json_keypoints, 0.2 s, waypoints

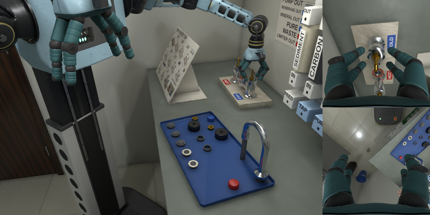R 366 -187 445, 0 0 -100, 0 100 0, 112, tips 19 -66 131, 19 66 131, -19 66 131, -19 -66 131. L 399 578 126, 0 0 -100, -78 -62 0, 46, tips 18 31 131, 19 -31 131, -19 -31 131, -19 31 131. Base. Camera 717 -435 586, -56 66 -51, 79 61 -7
{"right": {"points": [365.9, -186.7, 564.7, 365.7, -252.6, 444.7, 365.7, -120.9, 444.7], "thumb": [18.6, -65.9, 131.2], "index": [18.6, 65.7, 131.2], "middle": [-18.6, 65.7, 131.2], "ring": [-18.6, -65.7, 131.2]}, "left": {"points": [399.2, 578.2, 245.5, 373.6, 557.6, 125.5, 425.3, 598.4, 125.5], "thumb": [18.4, 31.1, 130.8], "index": [18.6, -30.9, 130.6], "middle": [-18.6, -31.3, 130.6], "ring": [-18.6, 31.2, 130.7]}, "base": [0.0, 0.0, 0.000]}

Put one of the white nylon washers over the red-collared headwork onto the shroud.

{"right": {"points": [366.0, -186.8, 564.6, 365.8, -252.6, 444.6, 365.7, -120.9, 444.6]}, "left": {"points": [399.6, 578.6, 249.5, 374.1, 557.5, 129.5, 425.6, 598.8, 129.5], "thumb": [18.3, 31.4, 130.9], "middle": [-18.6, -31.5, 130.6], "ring": [-18.6, 31.6, 130.7]}}
